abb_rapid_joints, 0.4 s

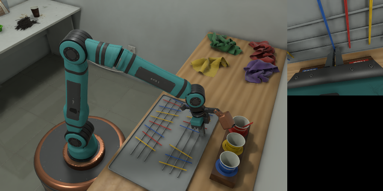R joints -41 5 110 -7 49 20, 589 427 29, 28 12 -95, -41 91 -1, 5. Camera 1030 -277 977, -59 46 -67, 61 79 0
MoveAbsJ [-40.7,4.6,109.7,-7.1,48.6,20.3], vmax, fine, tool0;
g_MoveTo 4.7;

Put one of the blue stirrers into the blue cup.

MoveAbsJ [-40.8,0.8,107.3,-14.0,45.5,27.5], vmax, fine, tool0;
g_MoveTo 6.7;
